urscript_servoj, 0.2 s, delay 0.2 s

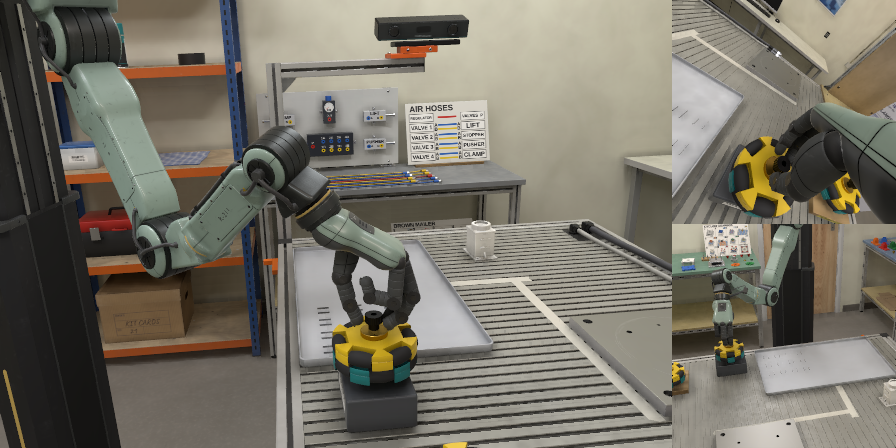R joints 34 27 101 22 -97 -30, 623 -262 152, -1 -1 -100, 100 8 -1, 27, tips 19 33 149, 30 79 150, 8 79 150, -13 48 79. Torso joints 731. Base. Camera 687 -980 517, -15 94 -30, 99 14 -4
servoj([0.5967, 0.4771, 1.7602, 0.3774, -1.6975, -0.5299])
rq_move(195)
set_thumb([0.019, 0.033, 0.149])
set_index([0.030, 0.079, 0.150])
set_middle([0.008, 0.079, 0.150])
set_ring([-0.013, 0.048, 0.079])
set_torso([0.731])
set_base([0.000, 0.000, 0.0000])

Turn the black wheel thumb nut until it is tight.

servoj([0.6587, 0.6544, 1.4360, 0.6781, -1.8975, -1.1334])
set_ring([-0.013, 0.048, 0.080])
set_base([0.000, 0.000, -0.0003])
